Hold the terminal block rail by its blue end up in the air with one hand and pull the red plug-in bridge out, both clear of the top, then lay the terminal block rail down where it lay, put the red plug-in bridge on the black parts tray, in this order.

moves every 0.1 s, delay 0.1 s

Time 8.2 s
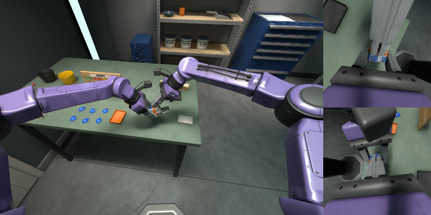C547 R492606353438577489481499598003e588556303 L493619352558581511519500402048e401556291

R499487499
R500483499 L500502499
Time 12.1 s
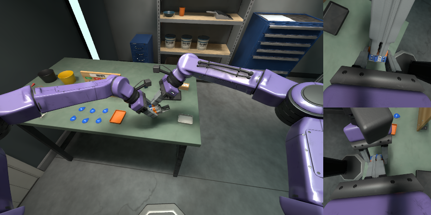C547 R492602353438578489481499598003e588554303 L493618352559580511518501402048e400556290

R507484501
R506486501
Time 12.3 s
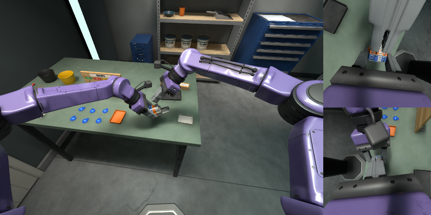C547 R493599354438578489482499598003e588552302 L493619352558581511518500402048e401556291

R504491500
R503495500
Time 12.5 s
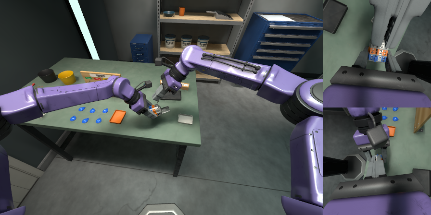C547 R494597354438578489482499598003e589551302 L493619352558581511519500402048e401556291

hold
hold
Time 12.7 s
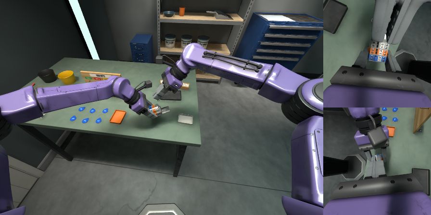C547 R495595354438578489482499598003e589551301 L493619352558581511519500402048e401556291

R500500500
hold
